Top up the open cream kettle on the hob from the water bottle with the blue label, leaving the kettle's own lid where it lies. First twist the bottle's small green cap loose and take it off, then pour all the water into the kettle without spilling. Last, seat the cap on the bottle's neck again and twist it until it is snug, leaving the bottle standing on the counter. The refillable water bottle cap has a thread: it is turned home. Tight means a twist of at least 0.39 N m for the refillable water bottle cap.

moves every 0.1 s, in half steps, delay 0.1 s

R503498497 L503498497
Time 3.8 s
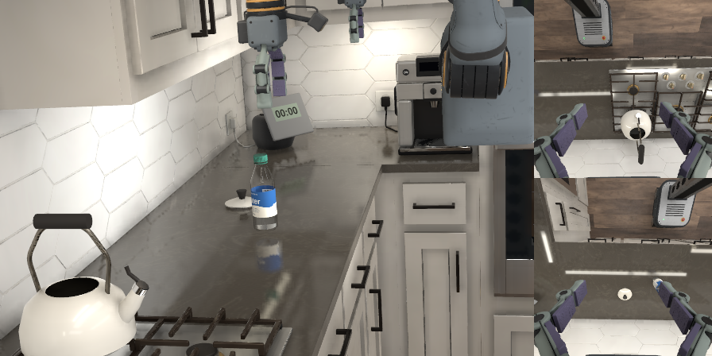C514 R560555817500600500477500403106e625522775 L499555591500600500477500403106e575487562

R491502494504506501500
R470508487508514502500
R445520480513526505500
R420532471516538510496 L501500496
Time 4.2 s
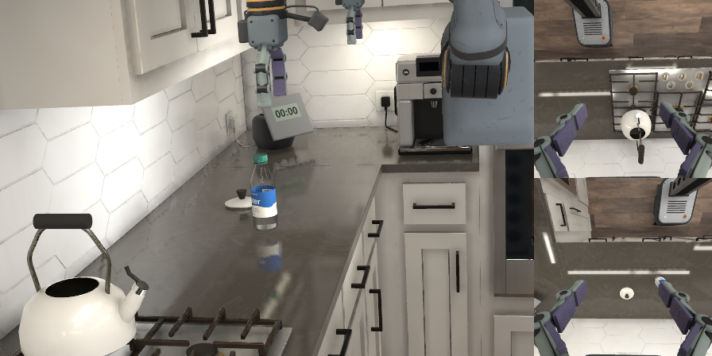C514 R557556817500600502473502404106e625521775 L499555591500600500477500403106e575487562

R402548463515550517500
R389564456510558529500
R386576451502566539500
R388582449491570549497
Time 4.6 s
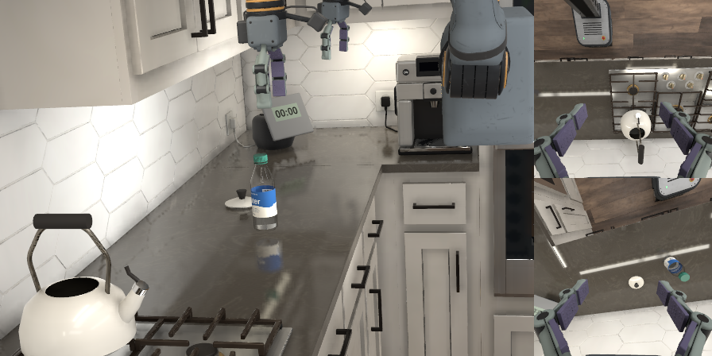C514 R539566810491599512443504418102e620517773 L499556591500600500477500403106e575487562

R394582449480572555500
R404580451469572559500
R414574453462570555500
R424570453455566550497
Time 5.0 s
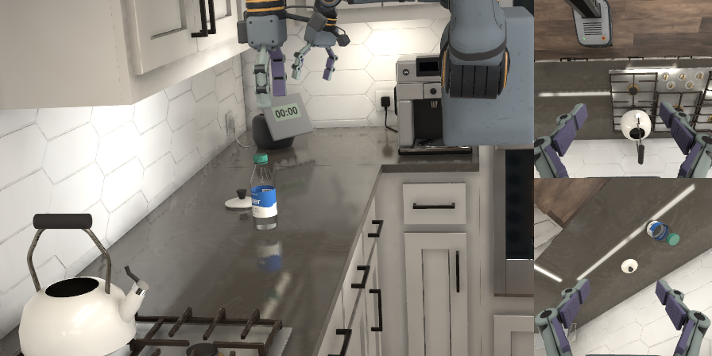C514 R523580803466594507418475448099e621529778 L499555591500600500477500403106e575487562

R433562457452562543500e497674526
R438554456452558535500e491676514
R440550456451556528500e477660503
R442548455451556520500e465638491
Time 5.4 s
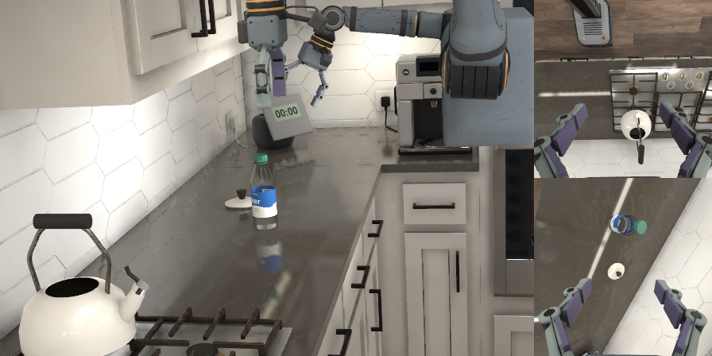C514 R514589797450587499415451483096e622548781 L499555591500600500477500403106e575488562

R445550453446558513497
R446550447442564504500
R448548448440566493500
R452546447440570483500
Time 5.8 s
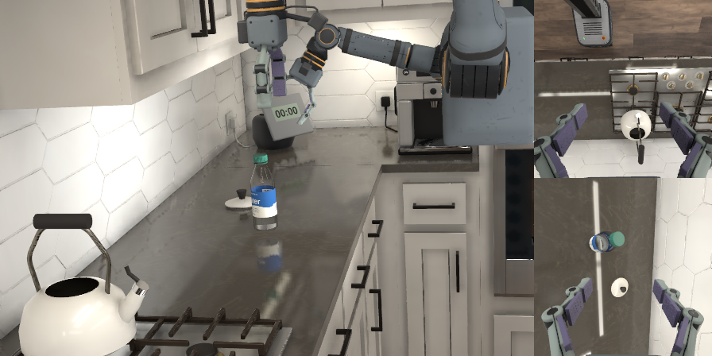C514 R505597790443582491420447528093e615570779 L499555591500600500477500403106e575487562

R456542448444566474500
R463536451451562469500
R471528455460554469497
R480522461469544473500
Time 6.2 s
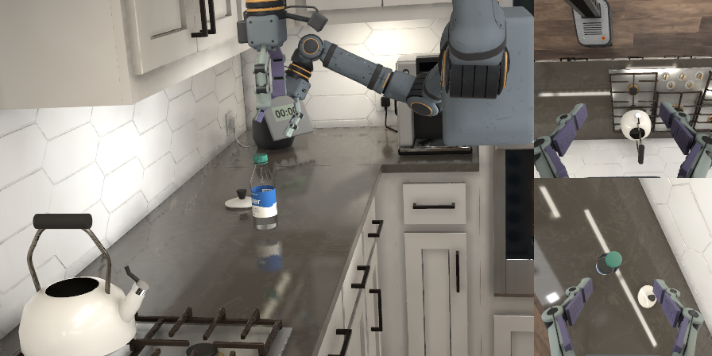C514 R497604782451586484432473568093e599588770 L499555591500600500477500403106e575487562

R486514468476534477500
R490510478483526482500
R495504485490516488500
R498502491495510493500
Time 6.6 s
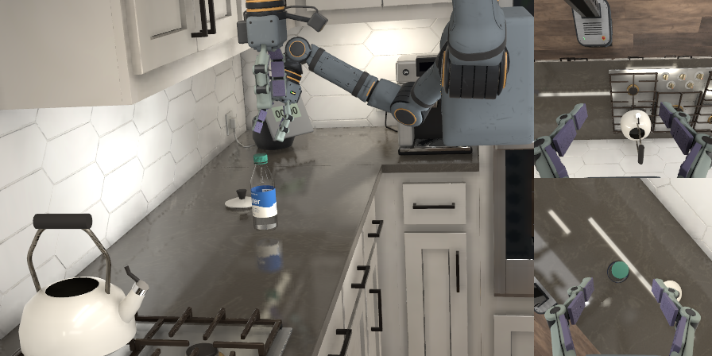C514 R495607777459589481445492583090e588592764 L499555591500600500477500403106e575487562

hold
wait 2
R504498499
hold
R500504498500498500493
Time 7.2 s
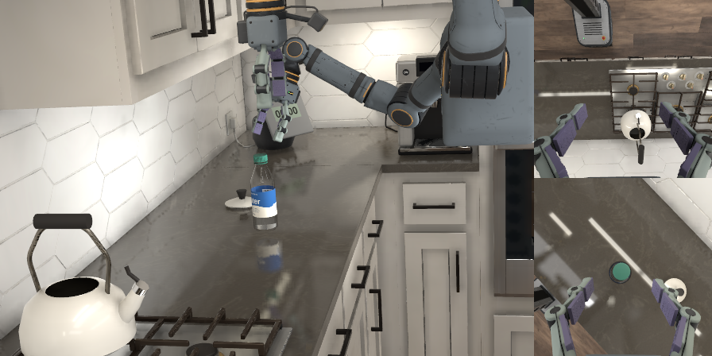C514 R494607777460590481447494585090e585592762 L499555591500600500477500403106e575487562

R497516495497498495500
R491534492495498493477
R486548489494500491500
R482554488496500491472
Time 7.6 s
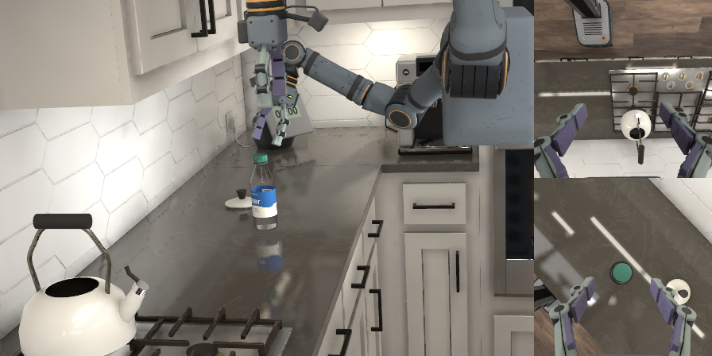C514 R493612776463591479446498584074e583594760 L499555591500600500477500403106e575487562

R484546488
R490534490500500498494
R495520493
R499512496
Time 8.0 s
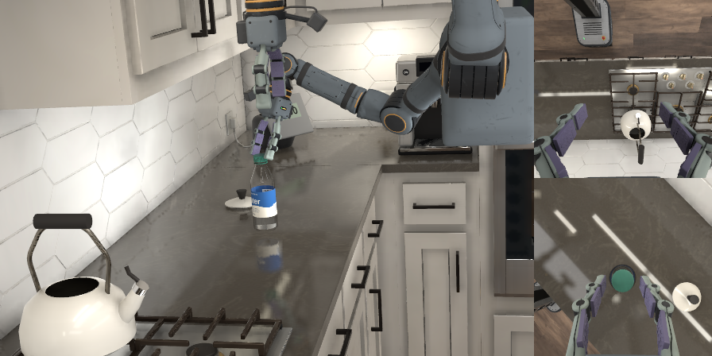C514 R490619774466591478446500584055e580595757 L499556591500600500477500403106e575487562

hold
hold
hold
R502498498500500500465
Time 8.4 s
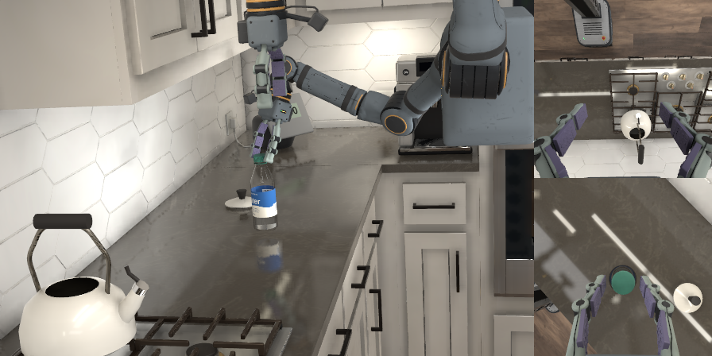C514 R490620774466591478446499584055e580596756 L499555591500600500477500403106e575487562

hold
hold
hold
hold
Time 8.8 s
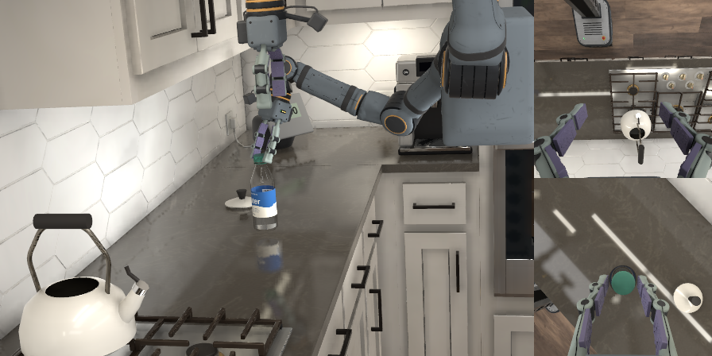C514 R490620774466591478446500584035e580596756 L499555591500600500477500403106e575487562

hold
hold
hold
hold
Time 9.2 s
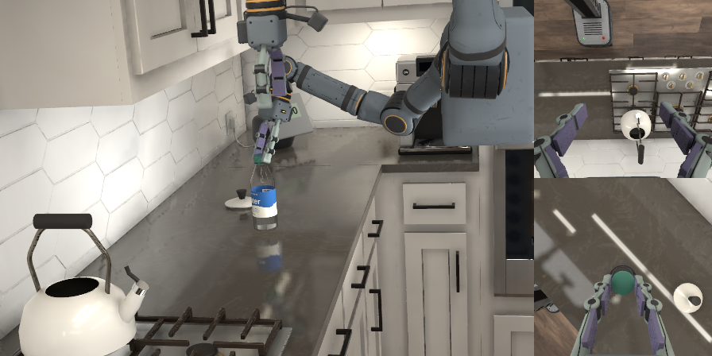C514 R490620774466591478446500584034e580596756 L499555591500600500477500403106e575487562

hold
hold
hold
R504496499
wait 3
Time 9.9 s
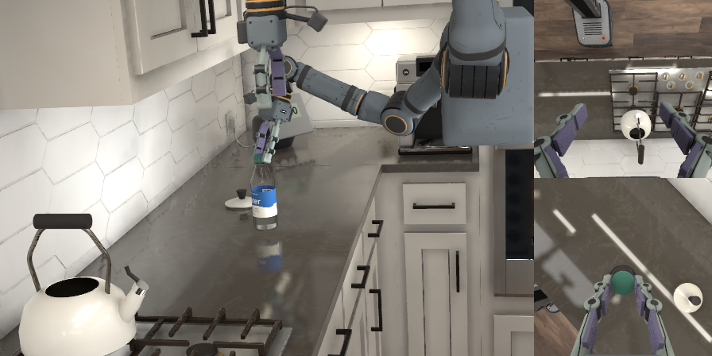C514 R490620774466591478446500584034e580596756 L499556591500600500477500403106e575487562

R504484499 L500512502509510504500
R501472494 L497526503519520506500
R494460482500502500500 L492542510530536511500
R483458464500504500500 L486554517537546516500
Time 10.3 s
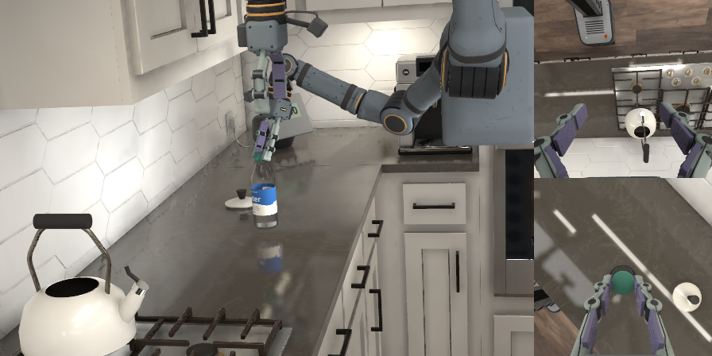C514 R490617774466591478446500584034e579595756 L498559592498600508468507405106e574493554

R468466438 L480564528544556524500
R455476415500506502500 L473568539547562530500
R445488394500508502500 L469566549545562536500
R439494383499508504500 L466562552541558537500
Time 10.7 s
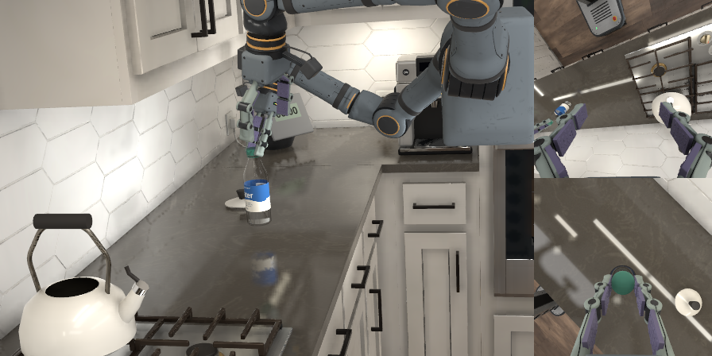C514 R484613762465591480449500586034e572597749 L494570598491593534437521425106e570518536

R436496378499508504500 L466558554537552539500e452704457
R439496376497508503500 L467556556533546538500
R441496375495508505500 L469554561529540537500e465668499
R441496373494508509500 L470554565527536536500e465674519
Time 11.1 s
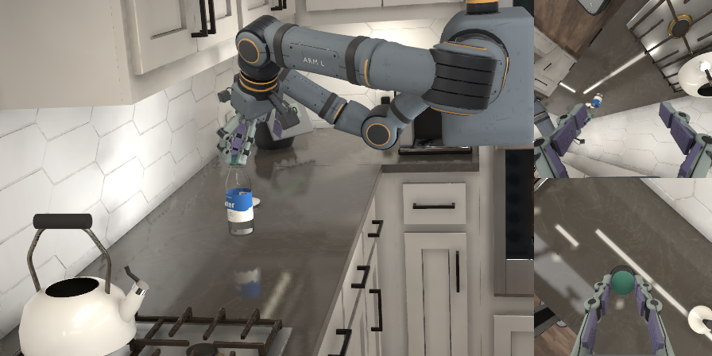C514 R473613742463591481453500588034e563600733 L487579606485582555415518450106e563548531

R444498371491508514500 L468558575527532538500
R446500372485508521500 L462562582527530538500
R450502381479508530500 L456568589527524536500
R455504394476508536500 L451574596527522536500
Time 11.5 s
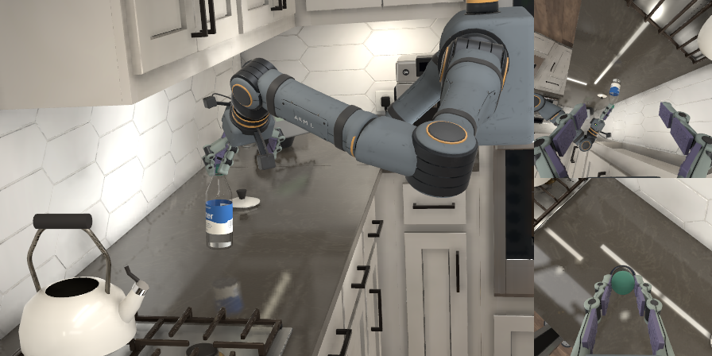C514 R463613721453585477457501590034e560603718 L480589619480569570405505468106e557579540

R465504415476506536500 L445578603525518534500
R473504433476504534500 L442582610522514531500
R482504449480502528500 L441586614516510528500
R488504463483502523500 L440588618513508525500
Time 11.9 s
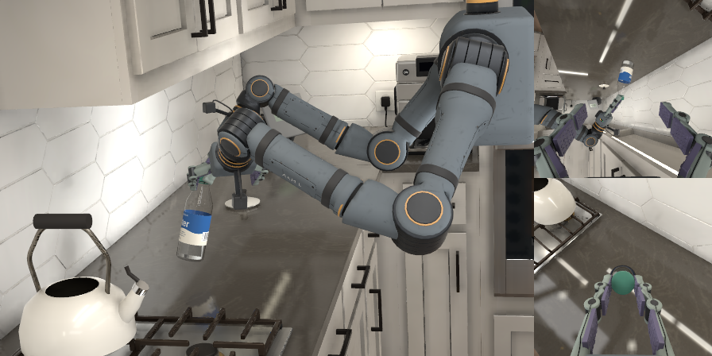C514 R458615708438572469459505591034e565608710 L470603635477554581403492478106e553605564

R493502474488502518500 L440588620507506524500
R497498483491500512500 L440588620503506523500
R500498492 L441586622497506522500
L443584621493506523500
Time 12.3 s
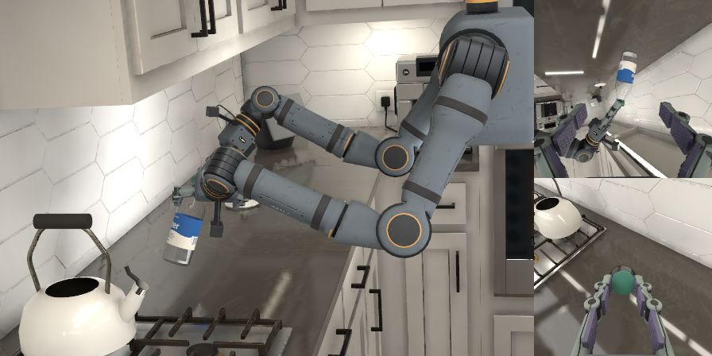C514 R456615704432565465460506591034e568610708 L459617655474548584404479482106e551614590

L449578614487508522500
L455570603485506521500
R504496499500500502500 L466558585484506519500
L476546566486506517500
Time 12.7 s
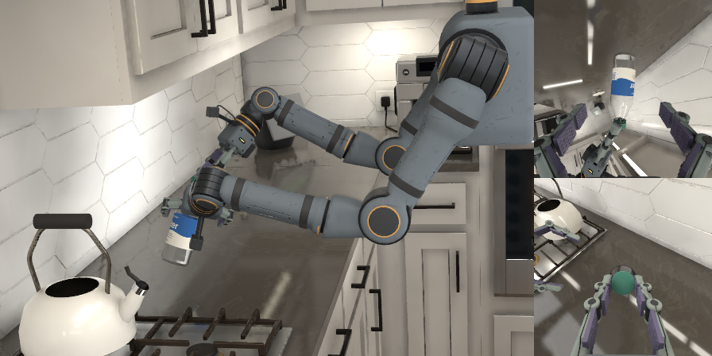C514 R456615704432565465459507591034e568610708 L452628671473550582406469488106e547613605

L484534548487504514500
L491524533490502510500
L496514518
L498504508497500503500
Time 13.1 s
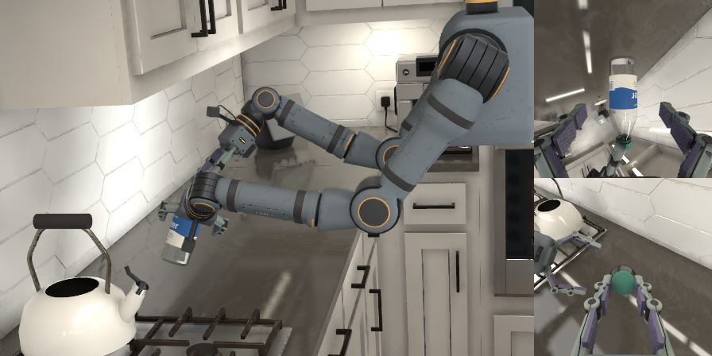C514 R456615704432565465459506591034e568611708 L449634679471553580408461493106e545610614

hold
L502498498
hold
hold
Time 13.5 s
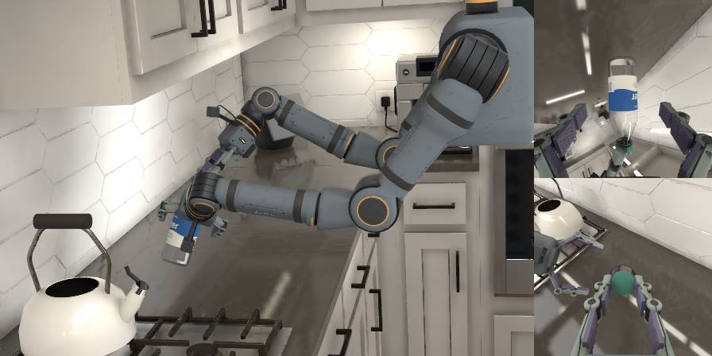C514 R456615704432565465459506591034e568611708 L448634680471553579409460493106e544610615

hold
hold
L505496497
hold
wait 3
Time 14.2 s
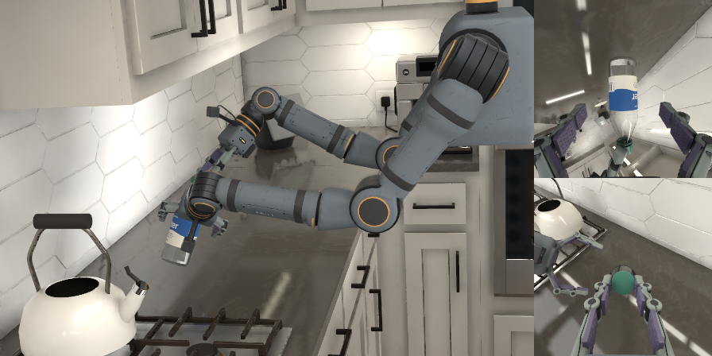C514 R456615704432565465459506591034e568611708 L449634680471553579409460493106e545610614

L499504514
L495514534500500500497
L487524559
L484530574
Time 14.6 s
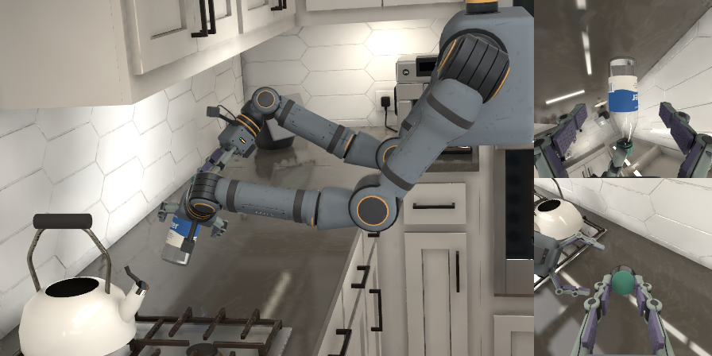C514 R456615704432565465459506591034e568611708 L448636683471553580408460493105e543608617

L486528577498498500496
L490522567498498500493
L493514552
L496508538
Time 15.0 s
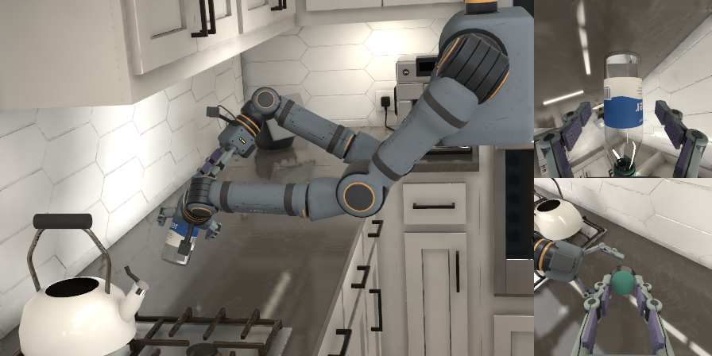C514 R456615704432565465460506591034e568611708 L445640693471554579408461493096e539603622

L499504524
L501502515
L500498508
hold
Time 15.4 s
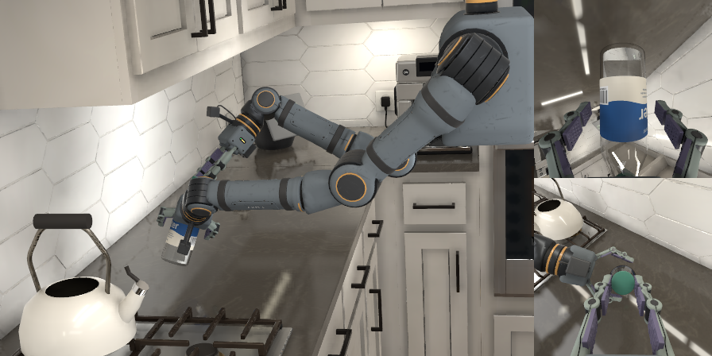C514 R456615704432565465459506591034e568611708 L444642699471554579408461493096e537599626

hold
L504496499500500500460
L505496497500500500460
L505496497500500500460
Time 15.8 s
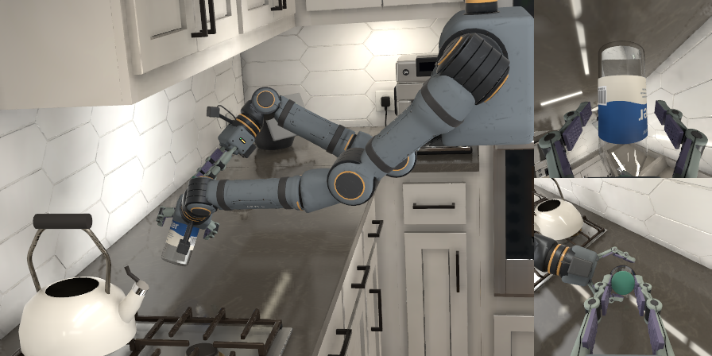C514 R456615704432565465459507591034e568611708 L444642699471554579408461493096e536599626

L505498497500500500460
L504498499500500500466
hold
hold
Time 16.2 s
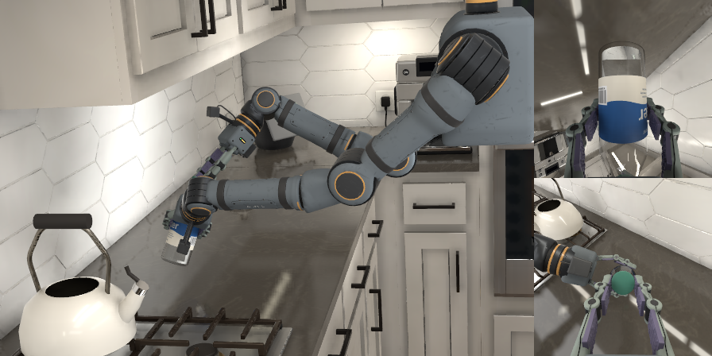C514 R456615704432565465459506591034e568611708 L444642699471554579408461493062e536599626

hold
hold
hold
hold
